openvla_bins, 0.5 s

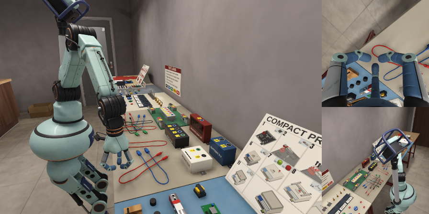R -164 236 652, 1 95 32, 79 -21 58, 17, tips 0 -19 131, 14 8 131, -13 8 131. Base. Camera 499, -1 -94 -33

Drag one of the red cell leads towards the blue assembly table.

128 129 127 128 128 128 37 128 128 128 128 127 128 127 128 128 128 128 128
